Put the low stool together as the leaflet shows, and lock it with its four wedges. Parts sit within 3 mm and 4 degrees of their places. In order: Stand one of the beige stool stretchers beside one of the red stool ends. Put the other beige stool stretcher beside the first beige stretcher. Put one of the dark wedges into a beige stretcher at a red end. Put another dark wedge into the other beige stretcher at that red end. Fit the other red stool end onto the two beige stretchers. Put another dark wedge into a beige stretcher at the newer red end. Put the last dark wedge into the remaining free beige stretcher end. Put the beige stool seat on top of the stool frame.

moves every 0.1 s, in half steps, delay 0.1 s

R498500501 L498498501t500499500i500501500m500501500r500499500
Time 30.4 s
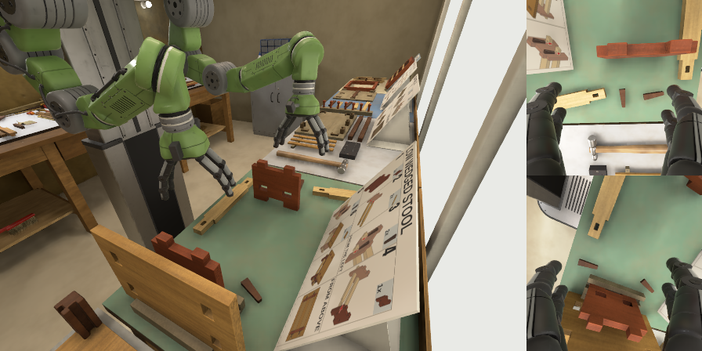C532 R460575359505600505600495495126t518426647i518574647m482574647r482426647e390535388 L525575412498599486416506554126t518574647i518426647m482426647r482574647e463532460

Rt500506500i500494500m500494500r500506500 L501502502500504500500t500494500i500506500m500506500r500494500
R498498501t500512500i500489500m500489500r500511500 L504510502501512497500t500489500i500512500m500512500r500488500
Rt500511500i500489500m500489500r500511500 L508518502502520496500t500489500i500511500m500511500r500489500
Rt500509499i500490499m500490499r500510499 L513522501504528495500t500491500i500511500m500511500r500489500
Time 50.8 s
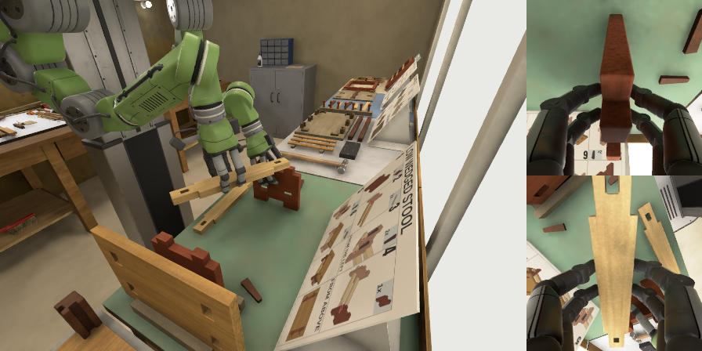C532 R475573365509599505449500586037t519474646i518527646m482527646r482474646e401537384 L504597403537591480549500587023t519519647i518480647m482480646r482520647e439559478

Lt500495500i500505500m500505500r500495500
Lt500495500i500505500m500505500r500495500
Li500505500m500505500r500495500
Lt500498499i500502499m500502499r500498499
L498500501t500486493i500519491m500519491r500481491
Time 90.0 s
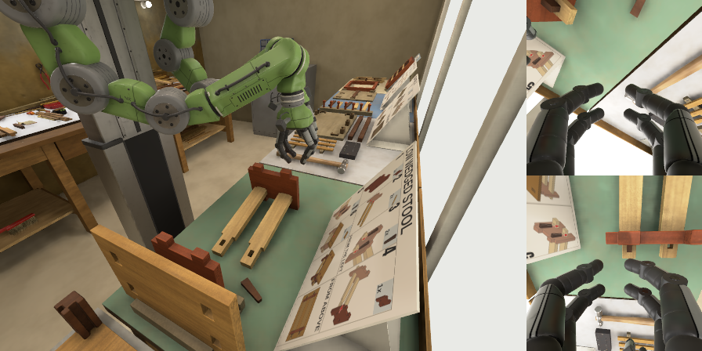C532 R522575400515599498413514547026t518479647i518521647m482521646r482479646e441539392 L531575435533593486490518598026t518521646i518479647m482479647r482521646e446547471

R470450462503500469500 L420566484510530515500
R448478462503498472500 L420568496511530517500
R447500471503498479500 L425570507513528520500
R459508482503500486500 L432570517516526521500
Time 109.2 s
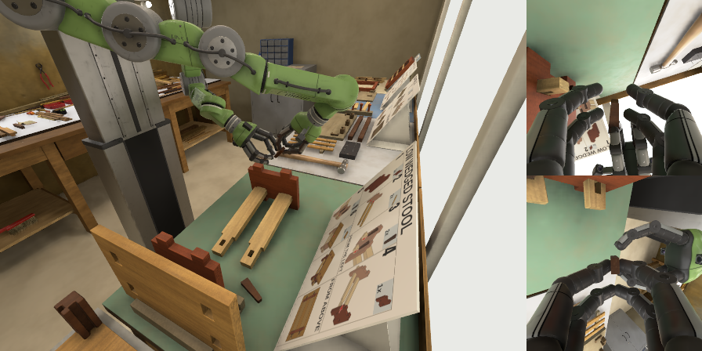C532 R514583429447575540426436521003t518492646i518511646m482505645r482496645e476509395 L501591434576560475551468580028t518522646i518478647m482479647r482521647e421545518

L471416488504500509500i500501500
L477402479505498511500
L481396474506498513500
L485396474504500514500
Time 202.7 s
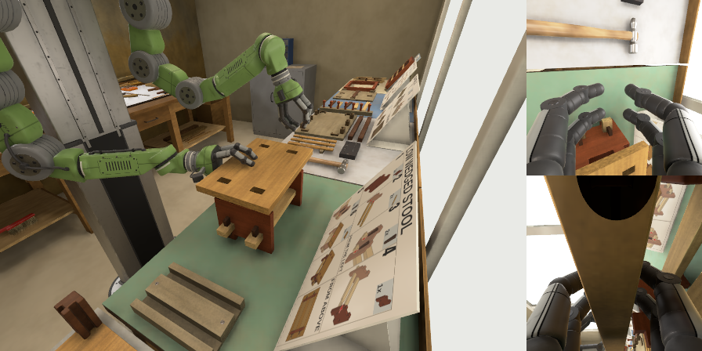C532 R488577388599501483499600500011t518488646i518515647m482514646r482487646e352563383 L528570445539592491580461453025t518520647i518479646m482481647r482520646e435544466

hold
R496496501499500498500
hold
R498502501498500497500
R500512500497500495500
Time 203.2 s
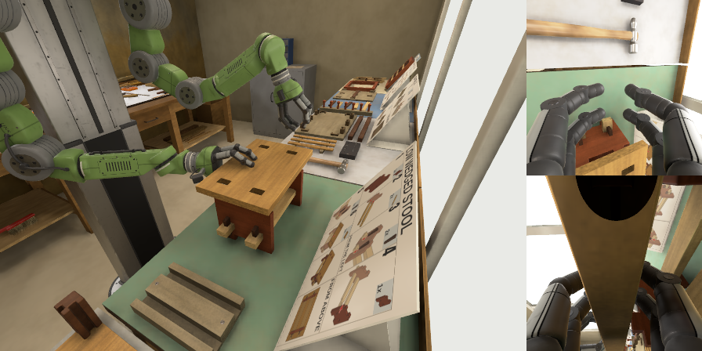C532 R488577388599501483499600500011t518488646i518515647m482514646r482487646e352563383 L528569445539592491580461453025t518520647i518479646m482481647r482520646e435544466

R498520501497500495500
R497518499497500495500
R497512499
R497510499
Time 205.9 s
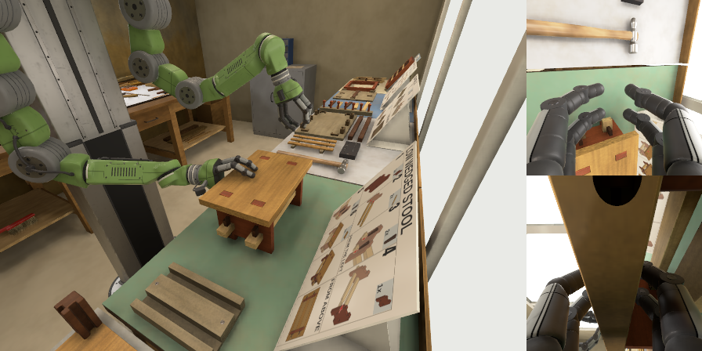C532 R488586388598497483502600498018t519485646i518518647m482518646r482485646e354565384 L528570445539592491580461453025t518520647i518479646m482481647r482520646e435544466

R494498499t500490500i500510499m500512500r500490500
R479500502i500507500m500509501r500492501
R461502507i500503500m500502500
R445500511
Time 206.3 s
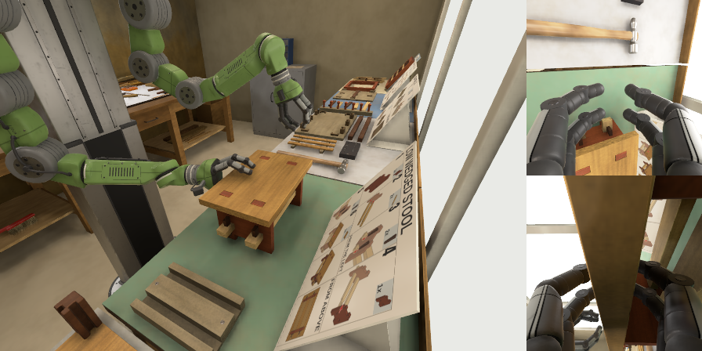C532 R484586389598497483502600498036t519475646i518527646m482528647r482475647e351564383 L528570445539592491580461453025t518520647i518479646m482481647r482520646e435544466

R436500512t500499500i500499500m500498500r500499500
R431500512
R431500512
R433500511
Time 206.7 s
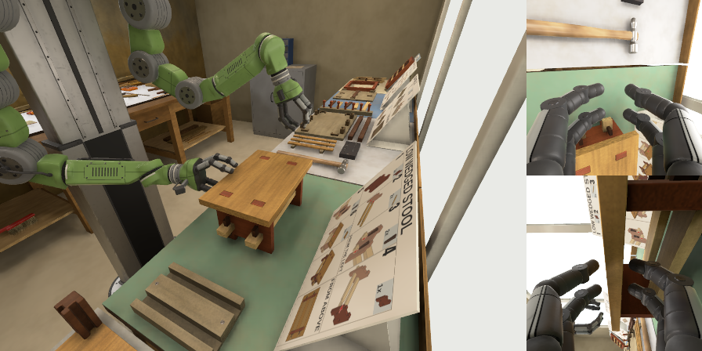C532 R470587391598498483502600498036t519474646i518526646m482526646r482474647e340562378 L528569445539592491580461453025t518520647i518479646m482481647r482520646e435544466

R437500510
R449500510
R461500507
R479500504
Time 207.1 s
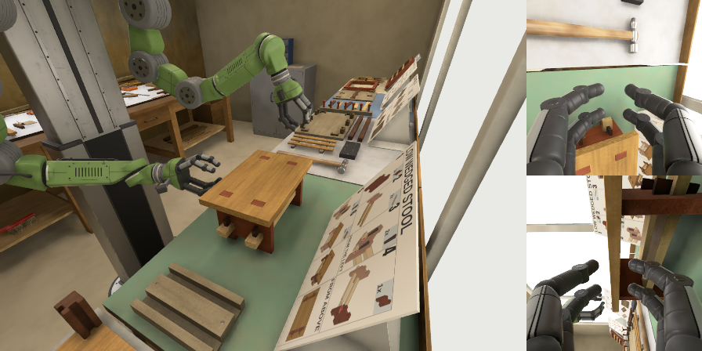C532 R459587393598498483502600498036t519474646i518526646m482526646r482474647e334559371 L528569445539592491580461453025t518520647i518479646m482481647r482520646e435544466

hold
R498498501
hold
hold
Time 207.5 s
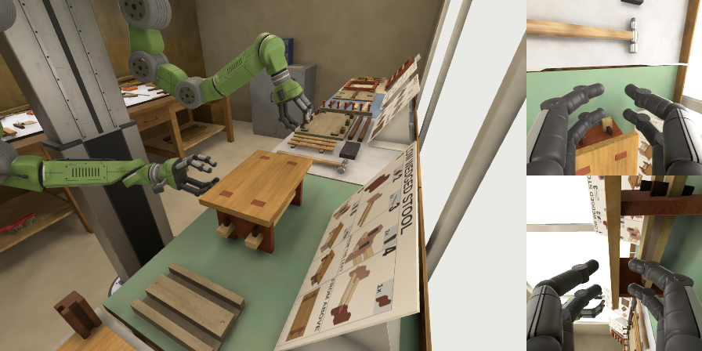C532 R459587393598497483502600498036t519474646i518526646m482526646r482474647e334559371 L528569445539592491580461453025t518520647i518479646m482481647r482520646e435544466

hold
hold
R498500501
hold
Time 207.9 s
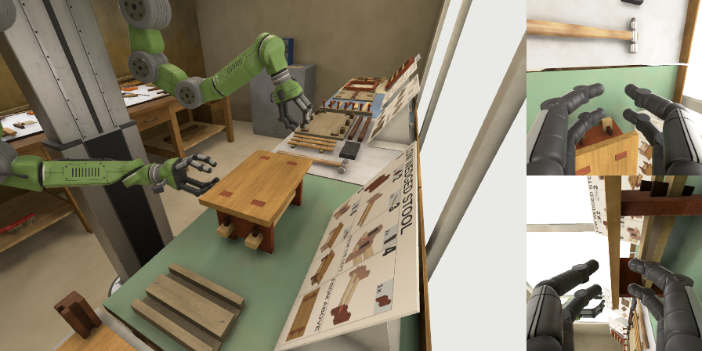C532 R459587393598497483503600498036t519474646i518526646m482526646r482474647e334559371 L528569445539592491580461453025t518520647i518479646m482481647r482520646e435544466

hold
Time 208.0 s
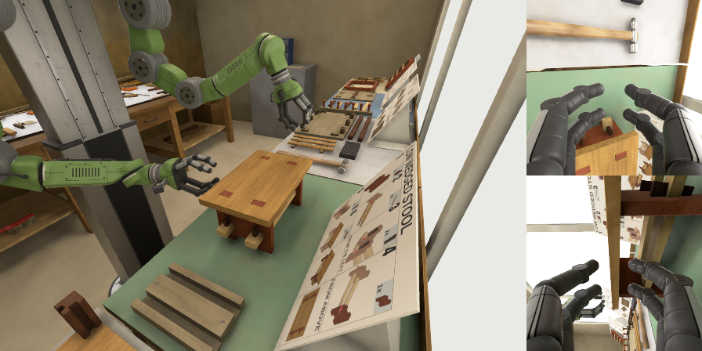C532 R459587393598497483503600498036t519474646i518526646m482526646r482474647e334559371 L528569445539592491580461453025t518520647i518479646m482481647r482520646e435544466

hold
R498498501
done
